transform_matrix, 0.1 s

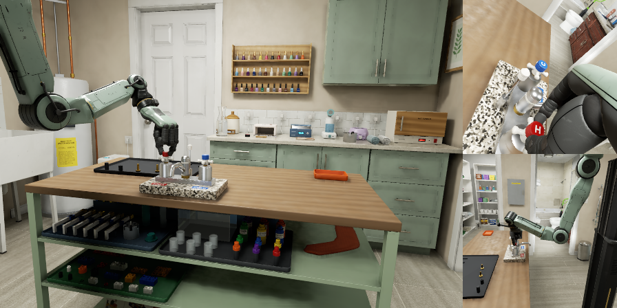R 521 -175 964, 0 0 -100, -11 -99 0, 8, tips 20 37 148, 21 76 150, 8 52 85, -13 49 74. Base. Camera -400 -786 1143, 92 35 -17, 36 -93 2
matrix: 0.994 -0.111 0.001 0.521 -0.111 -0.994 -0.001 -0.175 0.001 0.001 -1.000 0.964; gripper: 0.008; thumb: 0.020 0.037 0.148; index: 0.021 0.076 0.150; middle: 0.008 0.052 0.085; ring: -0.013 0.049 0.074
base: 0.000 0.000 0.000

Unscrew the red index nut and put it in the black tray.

matrix: 0.989 0.150 0.001 0.521 0.150 -0.989 -0.001 -0.175 0.001 0.001 -1.000 0.965; gripper: 0.000; thumb: 0.020 0.050 0.146; index: 0.023 0.063 0.147; middle: 0.008 0.052 0.082; ring: -0.013 0.050 0.071
